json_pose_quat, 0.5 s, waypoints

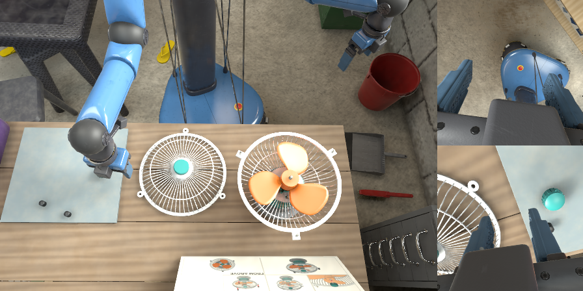R 480 -422 81, 0 0 -100, -52 -86 0, 48. L 388 360 102, 0 0 -100, 23 -97 0, 94. Base. Camera 826 -278 918, -35 15 -92, 36 93 2
{"right": {"position": [0.480, -0.422, 0.081], "rotation": [0.002, -0.963, 0.268, -0.001], "gripper": 0.048}, "left": {"position": [0.388, 0.360, 0.102], "rotation": [0.000, 0.993, 0.118, 0.000], "gripper": 0.094}, "base": [0.000, 0.000, 0.000]}

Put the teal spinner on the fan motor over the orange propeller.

{"right": {"position": [0.441, -0.480, 0.064], "rotation": [-0.002, -0.967, 0.254, 0.000]}}
